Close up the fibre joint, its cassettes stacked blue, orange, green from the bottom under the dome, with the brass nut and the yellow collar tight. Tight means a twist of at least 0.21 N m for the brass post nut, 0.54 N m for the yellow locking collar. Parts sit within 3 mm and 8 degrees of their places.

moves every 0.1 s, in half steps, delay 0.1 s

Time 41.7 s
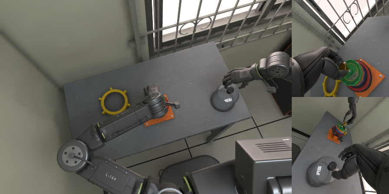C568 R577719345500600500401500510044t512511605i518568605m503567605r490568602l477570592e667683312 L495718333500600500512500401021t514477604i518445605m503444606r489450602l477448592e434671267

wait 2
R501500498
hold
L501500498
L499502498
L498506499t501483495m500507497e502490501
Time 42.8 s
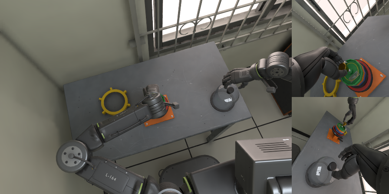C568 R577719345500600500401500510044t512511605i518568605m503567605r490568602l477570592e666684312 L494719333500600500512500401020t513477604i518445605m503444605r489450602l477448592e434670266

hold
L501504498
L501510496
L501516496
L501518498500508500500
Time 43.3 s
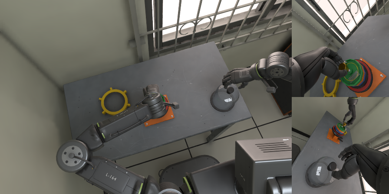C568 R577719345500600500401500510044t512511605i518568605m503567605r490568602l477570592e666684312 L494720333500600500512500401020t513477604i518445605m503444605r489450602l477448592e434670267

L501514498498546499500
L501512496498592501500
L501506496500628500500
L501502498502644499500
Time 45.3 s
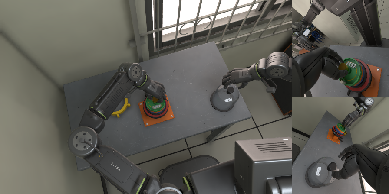C568 R577719345500600500401500510044t512511605i518568605m503567605r490568602l477570592e666683312 L494722333500600500405500531021t514478604i518445605m503445605r489450602l477448592e440674277

L504500501498474499500t500501500i500499500m500499500r500499500l500499500e494482486
L502498501496432501500t500501500i500498500m500498500r500498500l500498500
L498496501494392500500t499501499i500498499m500497499r500497500l500497500
L491494502492366500500t500501500i500497500m500496500r500496500l500496500e463476421
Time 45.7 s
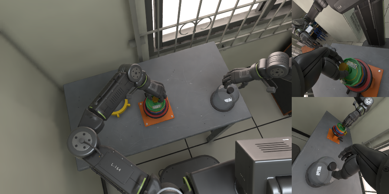C568 R577719345500600500401500510044t512511605i518568605m503567605r490568602l477570592e666683312 L495722333499600498401499511025t514481605i518443605m503444605r489449602l477447592e437671273

L483494508491354495500t500502500i500497500e467468420
L473494513492350493500m500498500e477462429
L468492510496372493500t500501500r500499500l500499500e483464437
L467494492500414494500e485480444
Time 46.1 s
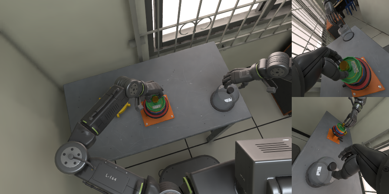C568 R577719345500600500401500510044t512511605i518568605m503567605r490568602l477570592e666683312 L492722335503600493423498436031t514483605i519439605m503440605r489445602l477443592e433666261

L487494473502454494500e490486455
L519498457t499500500m500499500r500495500l500495500e494492471
L549500452
L571500448i501506499
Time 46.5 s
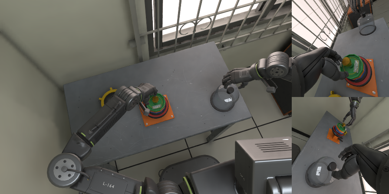C568 R577719345500600500401500510044t512511605i518568605m503567605r490568602l477570592e666683312 L490721332508600496445501417035t514483605i517432606m503440605r489443602l477441592e431664255

L573500463i501511499
L563500491m502508499
L533502522i500501500m501505499r502507499
L494502548i500499500m500501500r501503499l500499500
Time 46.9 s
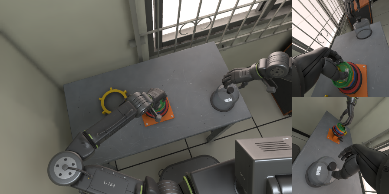C568 R577719345500600500401500510044t512511605i518568605m503567605r490568602l477570592e667683312 L500721327507600496445500417031t513483605i518441605m503439605r489437603l477438592e433662257

L461500557t500499500i499498500r500499500
L439500551
L435498531t499499500
L438498513e490510478
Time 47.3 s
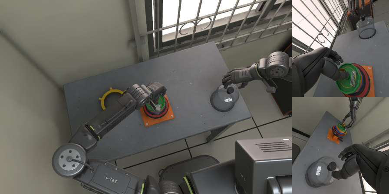C568 R577719345500600500401500510044t512511605i518568605m503567605r490568602l477570592e666683312 L497722335508600494444500417033t520485605i518440605m503440605r490439602l477438592e434663262

L450500494t491492499
L468502474t496495499
L496498457t499499500
L528498448
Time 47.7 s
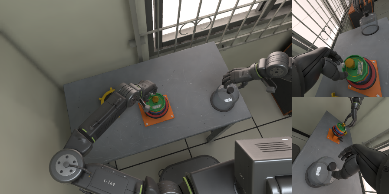C568 R577719345500600500401500510044t512511605i518568605m503567605r490568602l477570592e666683312 L488722335508600495444500417029t512481604i517440605m503440605r489439602l477438592e431665256

L554498449t501501500
L573500448
L575502463i501510500
L565500492i501507500m502508499
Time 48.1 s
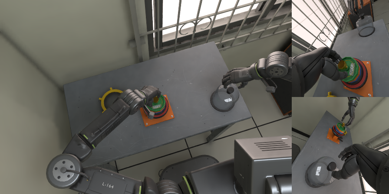C568 R577719345500600500401500510044t512511605i518568605m503567605r490568602l477570592e667683312 L496721329507600496445501417035t512482604i517437605m502432606r489435603l477438592e432663256

L533500522i500501500m501505499r501506499e521482550
L494500548m500501500
L461502557
L439500551500500500500i500499500
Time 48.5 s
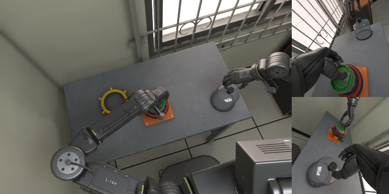C568 R577719345500600500401500510044t512511605i518568605m503567605r490568602l477570592e666683312 L501722332507600495444500417030t512482604i517440605m503440605r489439602l477438592e434662262

L434498533
L436498513t492497500
L450502494t491492500
L470502475
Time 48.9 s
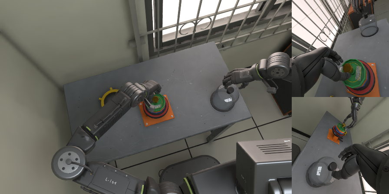C568 R577719344500600501401499510044t512511605i518568605m503567605r490568602l477570592e666683312 L492721337508600495444500417033t515485605i517440605m503440605r489439602l477438592e433664261

L498498458t500499500
L529496450
L554498449e502486494
L571500448e508480509
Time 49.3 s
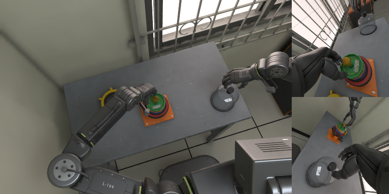C568 R577719345500600500401500510044t512511605i518568605m503567605r490568602l477570592e666683312 L489722333507600496444500417032t512482605i517435606m503440605r489439602l477438592e431665255

L573500463i501510500
L563500491i500506499m502508498
L533502522i500501500
L494502548m500501500r501503500
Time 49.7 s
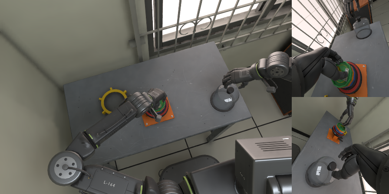C568 R577719345500600500401500510044t512511605i518568605m503567605r490568602l477570592e667683312 L500721327507600495444500417030t512482605i517440605m503439605r489437602l477438592e433662258

L461502557r500501500
L439500551r500499500
L435498531r500499500
L438498513
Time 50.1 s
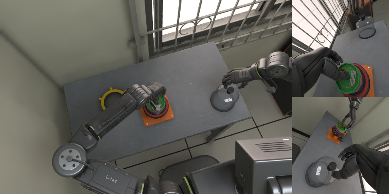C568 R577719345500600500401500510044t512511605i518568605m503567605r490568602l477570592e666683312 L497722335507600494444499417033t520485605i517440605m503440605r489439602l477438592e434663262

L450500494t491492499e488508469
L470502475
L498498458t499499500
L529496450t501500500
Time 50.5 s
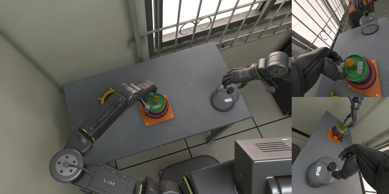C568 R577719345500600500401500510044t512511605i518568605m503567605r490568602l477570592e666683312 L489722336508600495444500417030t512482604i517440605m503440605r490439602l477438592e432665258

L554498449
L571500450
L573500463i501510499
L563500491i501506499m502508498
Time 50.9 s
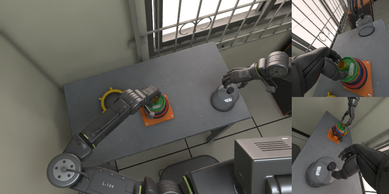C568 R577719345500600500401500510044t512511605i518568605m503567605r490568602l477570592e666683312 L495722330507600495445500417036t512482604i517435606m501432607r490439602l477438592e431664255

L533502522i500501500r501506499e521484550
L494502548m500501500
L461502557r500501500
L439500551m500499500
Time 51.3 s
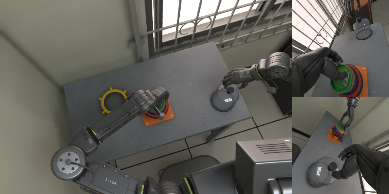C568 R577719345500600500401500510044t512511605i518568605m503567605r490568602l477570592e666683312 L501722332507600495444500417029t513482604i518440605m503440605r490440602l477438592e434662262

L435498531
L436498513t492497500
L449500496t491492499
L468502474t496496499
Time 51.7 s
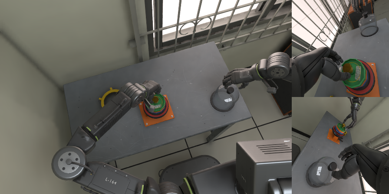C568 R577719345500600500401500510044t512511605i518568605m503567605r490568602l477570592e666683312 L491722337508600495444500417032t514484605i517440605m503439605r490439602l477438592e433665259

L498498458t499499500
L530496448e494494477
L555498447t501501500e502484494
L571500448
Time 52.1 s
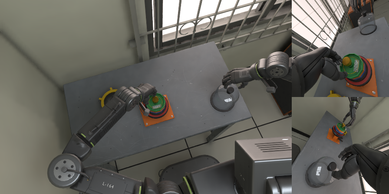C568 R577719345500600500401500510044t512511605i518568605m503567605r490568602l477570592e666683312 L490722332507600496445500417034t512482605i516432606m503439605r490439602l477438592e431665255

L573500463t501500500i501511499
L563500491i501507499m502509499
L535500523i500501499
L496500549i500499500m500501500
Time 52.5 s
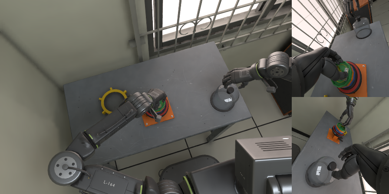C568 R577719344500600500401500510044t512511605i518568605m503567605r490568602l477570592e666683312 L501722328507600495444500417029t512482604i518441605m504439605r489438602l477438592e433662260

L461500557
L439500553
L434498533
L436498513t492497499
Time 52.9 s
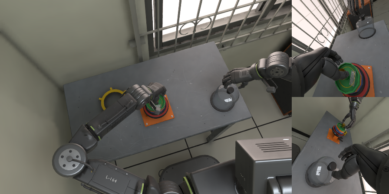C568 R577719345500600500401500510044t512511605i518568605m503567605r490568602l477570592e666683312 L496722336507600494444499417035t522487605i517440605m503440605r489439602l477438592e434664262

L451500503t491492499e490506476
L472502496t496496499
Lt500499500
hold
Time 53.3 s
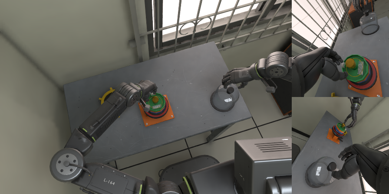C568 R577719345500600500401500510044t512511605i518568605m503567605r490568602l477570592e666683312 L489722337508600495444500417030t512482604i517440605m503440605r489439602l477438592e432665258

hold
L501498498
hold
hold
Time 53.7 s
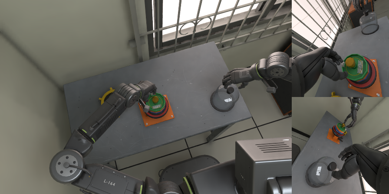C568 R577719345500600500401500510044t512511605i518568605m503567605r490568602l477570592e666683312 L489722337507600495444500417030t513482604i517440605m503440605r489439602l477438592e432665258

hold
hold
L497498482
L499498468
L517498455
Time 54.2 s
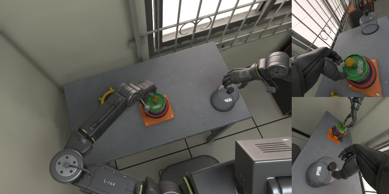C568 R577719345500600500401500510044t512511605i518568605m503567605r490568602l477570592e666683312 L488722336507600495444500417030t513482604i517440605m503440605r489439602l477438592e432665257

L544498450
L564500450
L577502451
L572502475i501510499
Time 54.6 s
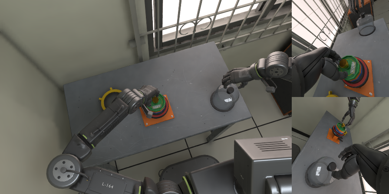C568 R577719345500600500401500510044t512511605i518568605m503567605r490568602l477570592e666683312 L494722330507600496445500417036t513482604i517435606m502432606r489439602l477438592e431665255

L553502505i501503500m501508499e521480550
L514502537m500502500
L476502555i500499500
L447500555
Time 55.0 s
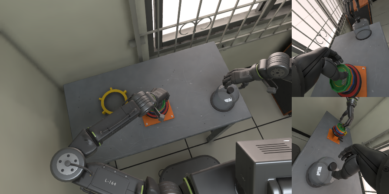C568 R577719345500600500401500510044t512511605i518568605m503567605r490568602l477570592e666683312 L501722331507600495444500417029t513482604i518440605m503440605r489439602l477438592e434662262

L435500544
L435498523
L443500504
L459502484t492492499
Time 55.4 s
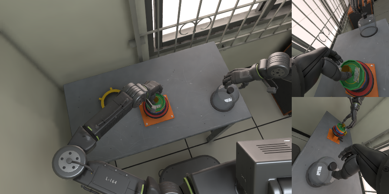C568 R577719344499600501401499510044t512511605i518568605m503567605r490568602l477570592e666683312 L493722337507600495444500417036t518488605i518440605m503440605r489439602l477438592e433665261

L481500465t498498500
L514496452e492496471
L543498446t501501500
L563500447
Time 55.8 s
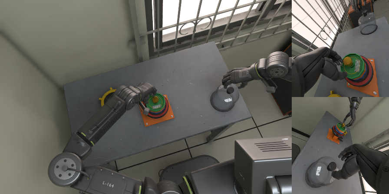C568 R577719345500600500401500510044t512511605i518568605m503567605r490568602l477570592e666683312 L489722333507600495444500417030t511482604i517439605m503440605r489439602l477438592e431666255

L574502453t501500500i501508500
L569502476i501510499
L552500507i500503500m502509498
L514500537i501500500m501503499r501506499
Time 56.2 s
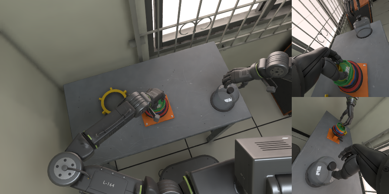C568 R577719345500600500401500510044t512511605i518568605m503567605r490568602l477570592e667683312 L500722327507600495444500417030t512482604i517441605m503439606r489437602l477438592e433663259

L478500556i500499500m500501500r500501500
L448502556i500499500m500499500e503504511
L435500544
L436498521m500499500
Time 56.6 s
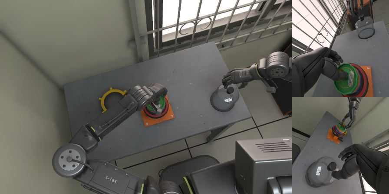C568 R577719345500600500401500510044t512511605i518568605m503567605r490568602l477570592e666683312 L498722335507600494444499417032t520484605i518440605m504440605r489439602l477438592e434664262

L441500504t492495499
L459504484t492492499
L481500465t498498500
L514496452
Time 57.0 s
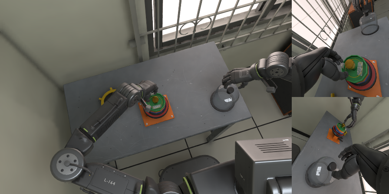C568 R577719345500600500401500510044t512511605i518568605m503567605r490568602l477570592e666683312 L489723337508600495444500417030t513482604i518440605m504439605r489439602l477438592e432666259

L543496446
L564500450
L576502453i501508499
L572500475i501511499e516482538
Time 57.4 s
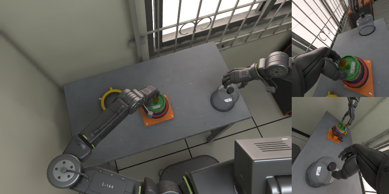C568 R577719345500600500401500510044t512511605i518568605m503567605r490568602l477570592e666683312 L494722330507600495445500417036t512482605i517435606m502432606r489439602l477438592e431665256

L553498505i500504500m501509499e521478550
L514498537i500500501m500503500r501506499
L476500555i500498500m500501500r501502500
L448502556m500499500
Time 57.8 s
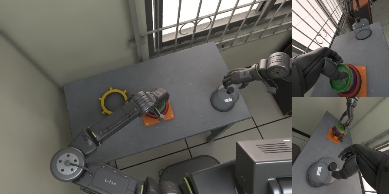C568 R577719344500600500401500510044t512511605i518568605m503567605r490568602l477570592e666683312 L501722330507600495444500417029t512482605i517440606m503441605r489439602l477438592e434663262

L435500544r500499500
L435498523
L443500504503500503500t488501500i500497501m500497500r500496500l500497500
L479504486506500508500t487498499i500497500m500497500r500497500
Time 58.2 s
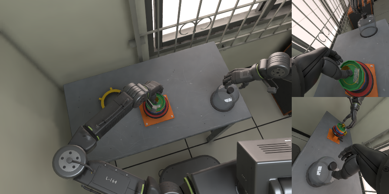C568 R577719344499600501401499510044t512511605i518568605m503567605r490568602l477570592e666683312 L493722337507600495444500417034t518486605i517439605m503440605r490439602l477438592e433666260

L519502470510500515500
L536496469511500513500t499501500i500499500e506478500
Lt501500500e505486504
hold
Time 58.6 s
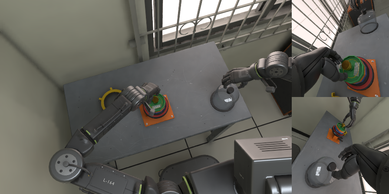C568 R577719345500600500401500510044t512511605i518568605m503567605r490568602l477570592e666683312 L493723334502600499444500417036t511485604i518436605m503437605r490436602l477435592e432664259

hold
Lt501500500
hold
Lt501495500i500506500m500506500r500506500l500504500
